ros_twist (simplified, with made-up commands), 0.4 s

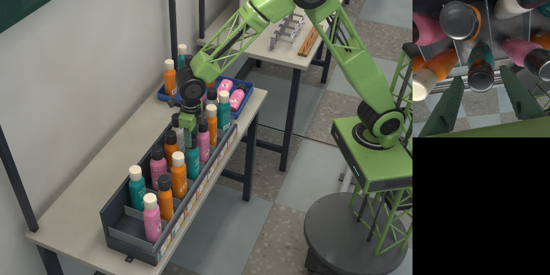R 799 49 239, 0 0 -100, -49 -87 0, 58. Base. Camera 960 1293 1374, -13 -73 -67, -99 17 0

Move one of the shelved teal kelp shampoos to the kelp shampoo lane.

twist: {linear: {x: -0.001, y: 0.000, z: -0.022}, angular: {x: 0.00, y: 0.00, z: 0.00}}
gripper: {position: 0.058}
cmd_vel: {linear: {x: 0.000, y: 0.000}, angular: {z: 0.000}}
